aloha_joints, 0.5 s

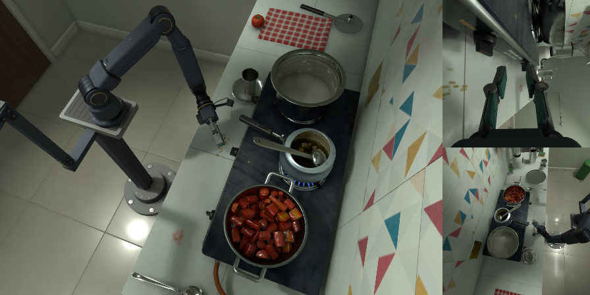R joints -52 58 -16 117 95 -62 -84, 529 49 112, 64 -72 -26, 0 -34 94, 30. Camera 767 -422 1093, -20 41 -89, 94 35 -6
[-0.903, 1.019, -0.273, 2.039, 1.654, -1.085, -1.466, 0.31]

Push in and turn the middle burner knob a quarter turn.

[-0.899, 0.976, -0.273, 2.064, 1.644, -1.062, -1.455, 0.92]
